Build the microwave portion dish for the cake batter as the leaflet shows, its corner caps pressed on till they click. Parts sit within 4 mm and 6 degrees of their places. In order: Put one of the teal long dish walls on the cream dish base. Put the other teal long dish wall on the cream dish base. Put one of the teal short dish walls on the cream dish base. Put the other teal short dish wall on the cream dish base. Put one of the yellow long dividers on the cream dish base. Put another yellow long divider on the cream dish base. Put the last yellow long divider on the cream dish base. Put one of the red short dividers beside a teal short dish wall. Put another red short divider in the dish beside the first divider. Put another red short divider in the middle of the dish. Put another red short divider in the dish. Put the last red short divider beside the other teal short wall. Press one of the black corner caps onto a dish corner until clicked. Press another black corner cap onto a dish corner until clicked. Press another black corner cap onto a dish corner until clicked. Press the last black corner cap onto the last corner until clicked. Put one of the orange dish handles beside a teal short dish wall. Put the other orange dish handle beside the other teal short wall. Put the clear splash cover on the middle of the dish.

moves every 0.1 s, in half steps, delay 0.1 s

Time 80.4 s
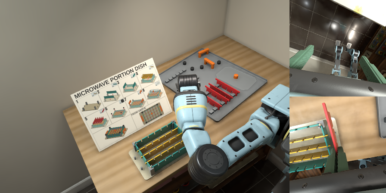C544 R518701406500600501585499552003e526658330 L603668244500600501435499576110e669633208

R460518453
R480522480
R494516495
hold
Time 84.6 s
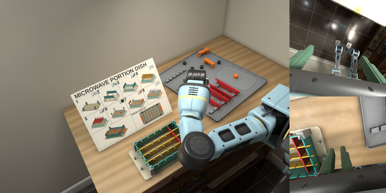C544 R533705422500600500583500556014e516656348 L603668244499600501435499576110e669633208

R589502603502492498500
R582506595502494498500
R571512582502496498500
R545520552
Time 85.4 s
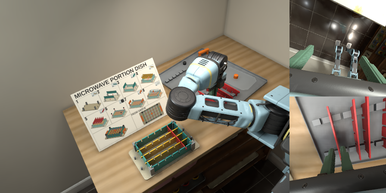C544 R558710451501600500579499561014e511651389 L603668244500600501435499576110e669633208

R500500500
hold
hold
R500512500
R500526500
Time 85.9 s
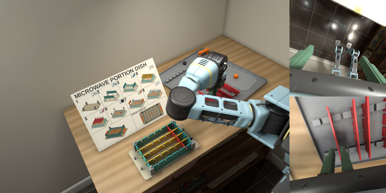C544 R558710451501600500579500561014e511651389 L603668244500600501435499576110e669633208

R500538500
R500542500
R500534500
R500524500
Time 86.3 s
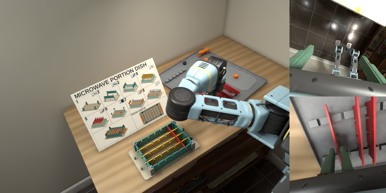C544 R558717451501600500579500561014e511652390 L603668244500600501435499576110e669633208

R500514500
hold
hold
R500500500500500500486
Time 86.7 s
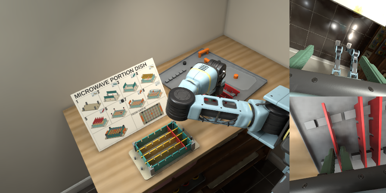C544 R558721451501600500579500561014e511653391 L603668244500600501435499576110e669633208

hold
hold
hold
hold
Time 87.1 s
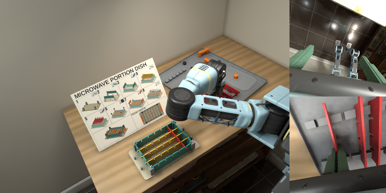C544 R557721451501600500579500561003e511653391 L603668244500600501435499576110e669633208

hold
R500486500
R500468500
R498440498
R491418489
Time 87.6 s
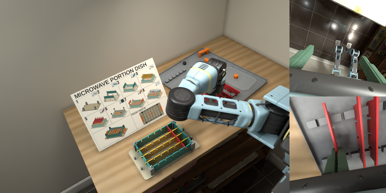C544 R557718451501600500579500561003e511652390 L603668244500600501435499576110e669633208

R464424459500502500500
R434444429
R416468411500504500500
R412488405500506500500
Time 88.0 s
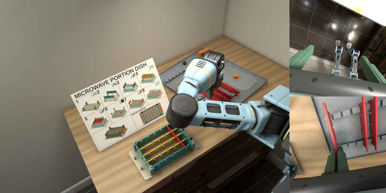C544 R550703443501600500580499560003e511650376 L603668244500600501435499576110e669633208

R410498403498508500500
R412500405498508502500
R412500405498506502500e549510386
R412500403498506500500e557500393
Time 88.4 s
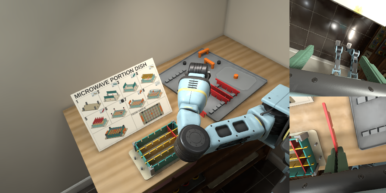C544 R528701419501600500583499555003e519657341 L603668244500600501435499576110e669633208

R412498403500506500500e555512413
R412500405500506502500e550524428
R421504414e542520446
R432508427498504500500e531518461
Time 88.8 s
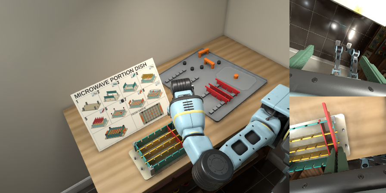C544 R512701401501600501586499552003e528660327 L603668244500600501435499576110e669633208

R456518454e516516481
R480522480
R492516495
hold
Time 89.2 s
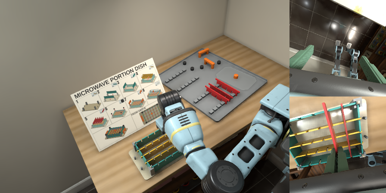C544 R502704390501600500586499550003e533663322 L603668244500600501435499576110e669633208

hold
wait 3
R500502502
R500508500500498502500
R500514500
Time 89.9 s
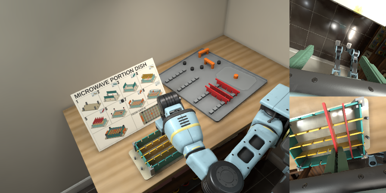C544 R501705390501600500586499550003e533664322 L603668244500600501435499576110e669633208

R500518500500500500500
R500522500
R500526500
R500530500
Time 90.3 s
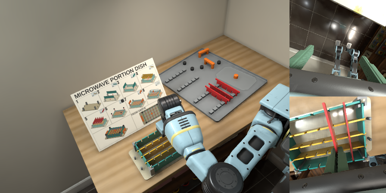C544 R502710390500600500586500551003e533667321 L603668244500600501435499576110e669633208

R500532500
R500534500
R500532500
R500526500
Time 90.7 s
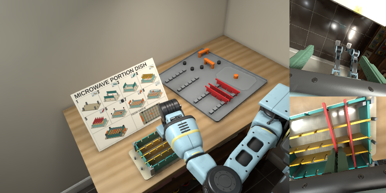C544 R502716390501600500586500551003e533670321 L603668244500600501435499576110e669633208

R500518500
R500512500
R500506500
hold
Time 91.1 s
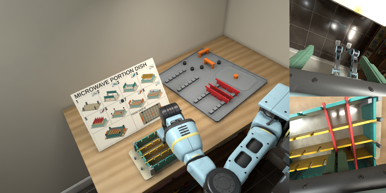C544 R502720390501600500586500551003e533673321 L603668244500600501435499576110e669633208

hold
R500500500
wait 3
R500500500500500500511
hold
hold
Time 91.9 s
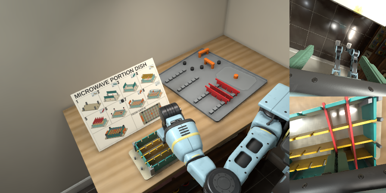C544 R502720390501600500586500551010e533673321 L603668244500600501435499576110e669633208

hold
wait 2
R500488500
R500470500
R504444504
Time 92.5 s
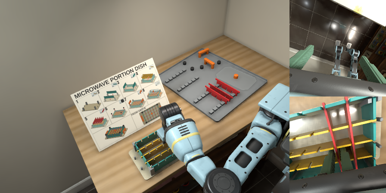C544 R502719390500600500586500551014e533672321 L603668244500600501435499576110e669633208

R515426515
R544442544
R572474574500498500500
R586492591500496500500e455476558
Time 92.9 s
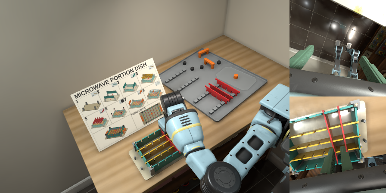C544 R506707395500600500586500551014e531665323 L603668244500600501435499576110e669633208

R588498593502494500500e453472566
R590502593502494498500
R590502593502494498500
R590502593502494498500
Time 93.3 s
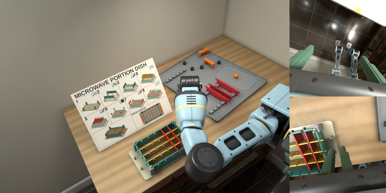C544 R525705414500600500584500554014e521659338 L603668244499600501435499576110e669633208

R590500595500494498500
R590500595500494498500
R590500595502494500500
R590502593502494500500
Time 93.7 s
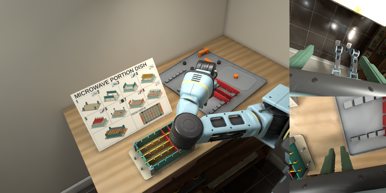C544 R544705434500600499582500558014e512653365 L603668244500600501435499576110e669633208

R590502593502494498500
R581506581
R566512569
R540520543
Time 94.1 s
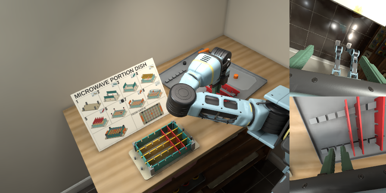C544 R563706453501600500580500561014e512650395 L603668244499600501435499576110e669633208

R518524519
R504516506
hold
hold
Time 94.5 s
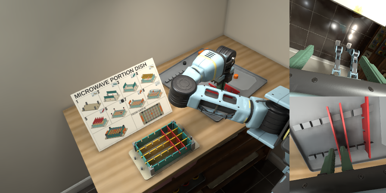C544 R569710459501600500579499561014e514651404 L603668244500600501435499576110e669633208

R498512500500498500500
R498526500
R498538500
R498542500
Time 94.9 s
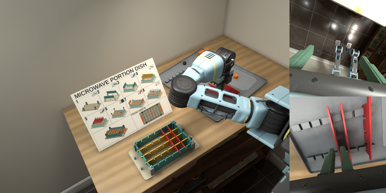C544 R568713459501600500579499561014e514651405 L603668244500600501435499576110e669633208

R500536500
R500524500
R500514500
hold
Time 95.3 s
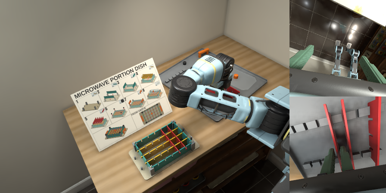C544 R568720459501600500579499561014e515652405 L603668244500600501435499576110e669633208

hold
R500500500500500502486
hold
hold
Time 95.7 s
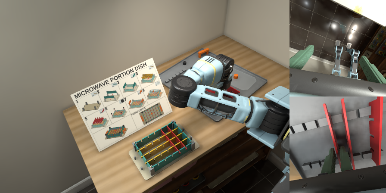C544 R568721459500600500579500561005e515652406 L603668244500600501435499576110e669633208

hold
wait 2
R500488500
R500470500
R498444498
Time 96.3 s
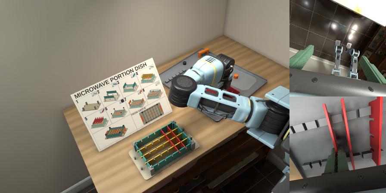C544 R568720459500600500579500561003e515652406 L603668244500600501435499576110e669633208

R493424493
R467424467
R439440439500502500500
R419464421500504500500
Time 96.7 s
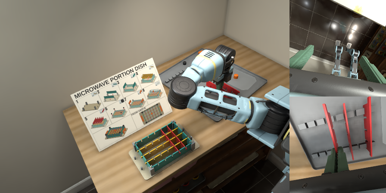C544 R565706456500600501579500561003e513650399 L603668244500600501435499576110e669633208

R412484413500504500500
R412496413498504500500
R410500413498506500500
R410500413498506502500
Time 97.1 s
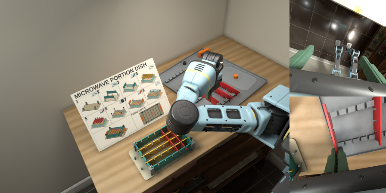C544 R547701438500600501581499559003e511652370 L603668244500600501435499576110e669633208

R410500411498506502500
R410500411e543514388
R410502411500504500500e552502399
R410500411500506500500e551508413
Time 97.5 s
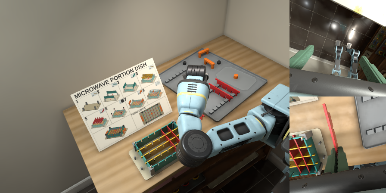C544 R528701419501600501583499555003e518658344 L603668244500600501435499576110e669633208

R410498413500506502500e546514430
R410500413498504502500e547492440
R412500413498504500500e542486452
R421502422e531500465
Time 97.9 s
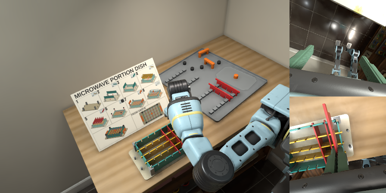C544 R508701400501600501585499552003e529659327 L603668244500600501435499576110e669633208

R435510437500502502500e522512474
R456518460
R481522484
R494514499
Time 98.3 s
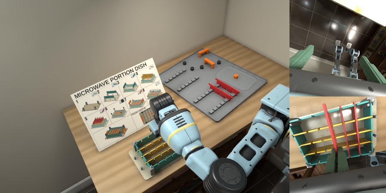C544 R495703386501600501586499551003e534660321 L603668244500600501435499576110e669633208

hold
R500500500
hold
hold
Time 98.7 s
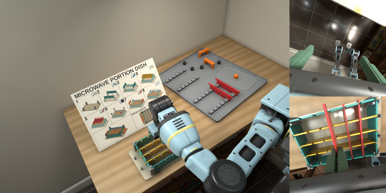C544 R494705386500600501586499551003e534661321 L603668244500600501435499576110e669633208

hold
R500502502
hold
R500508500
R500514500
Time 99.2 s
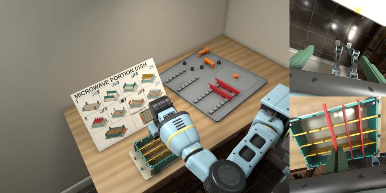C544 R494706386500600501586499551003e534661321 L603668244500600501435499576110e669633208

R500520500
R500520500
R500526500
R500530500
